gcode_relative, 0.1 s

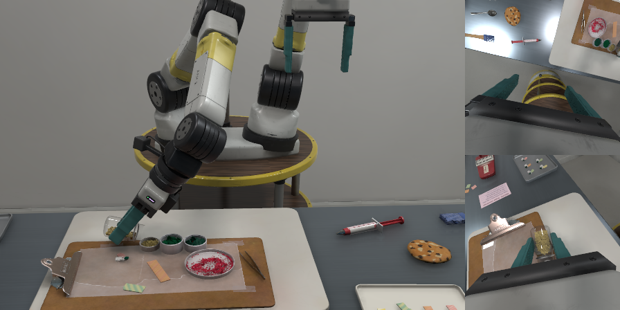R 654 -238 50, -11 -62 -78, -98 18 0, 40. L 483 173 342, 0 0 -100, 0 -100 0, 110. Camera 1606 -70 581, -93 5 -36, 6 100 0

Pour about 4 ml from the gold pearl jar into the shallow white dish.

T1 G91 G1 X0.1 Y1.1 Z1.9 A-2.8 B0.5 C0.0 S0.5
